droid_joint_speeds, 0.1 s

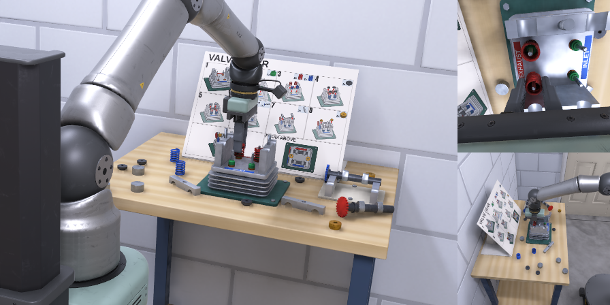R joints 6 47 -5 70 4 63 79, 674 -94 95, 0 0 -100, -100 -1 0, 23. Torso joints 518. Camera -808 -461 545, 92 24 -29, 28 -96 8

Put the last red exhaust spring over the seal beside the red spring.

[0.01, 0.04, 0.00, -0.03, 0.00, -0.01, -0.01, 1.00, 0.000]
